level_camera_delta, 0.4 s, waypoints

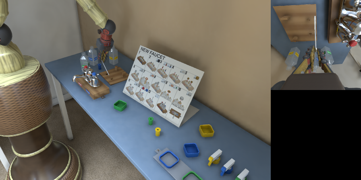R -217 674 1271, -26 89 38, -84 -1 -54, 11. Base. Camera 809, 0 59 81, 100 0 0

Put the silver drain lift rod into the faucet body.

R491458450545500530489 B500500500
